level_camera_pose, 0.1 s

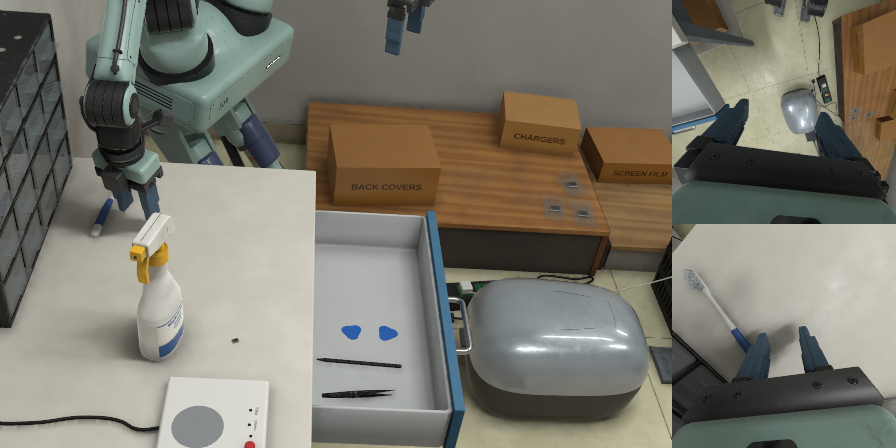R -256 923 1133, 8 98 17, 90 0 -44, 42. L 189 781 1517, 0 100 0, 44 0 90, 94. Camera 1763, 5 64 77, 100 -8 0
R436731533508598517590500456042 L547695629500600500544500590094

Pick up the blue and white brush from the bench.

R430729533507598518593500464042
